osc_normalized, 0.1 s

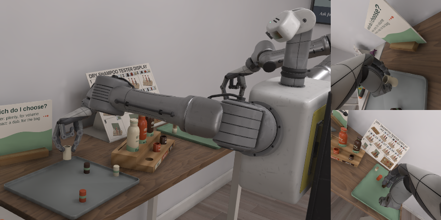R 447 -503 1051, 0 0 -100, 100 1 0, 37, tips 14 24 134, 26 77 136, 7 78 136, -11 44 71. L 749 128 918, -24 29 -93, -62 -78 -8, 20, tips 16 -34 134, 26 -70 135, 7 -69 134, -11 -44 63. Base. Camera -295 1131 1497, 52 -80 -28, -82 -56 7

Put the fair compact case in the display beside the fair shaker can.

[0.000, 0.000, 0.000, 0.000, 0.000, 0.000, 0.28, 0.000, 0.000, 0.000, 0.000, 0.000, 0.000, 0.000, 0.000, 0.000, 0.000, 0.000, 0.000, -0.094, -0.042, 0.034, 0.004, -0.004, -0.195, 0.90, 0.000, 0.000, 0.000, 0.000, 0.000, 0.000, 0.000, 0.000, 0.000, 0.000, 0.000, 0.000, 0.000, 0.000, 0.000]
